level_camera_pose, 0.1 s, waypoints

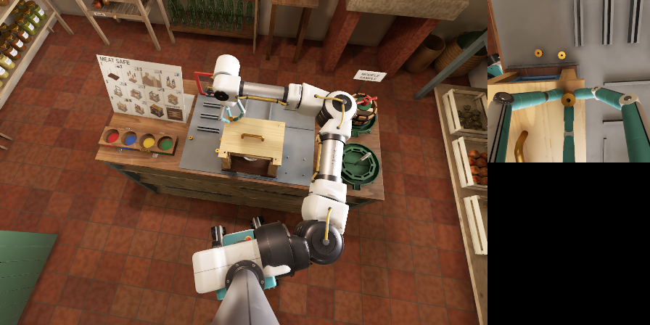R -60 859 538, -1 100 0, 67 1 75, 16, tips 0 -15 198, 12 7 198, -12 7 198. Base. Camera 1071, 0 93 36, 100 0 0
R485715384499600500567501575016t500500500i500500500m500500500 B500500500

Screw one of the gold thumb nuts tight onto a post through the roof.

R485715384499600500599501510002t500509497i489494496m509491496
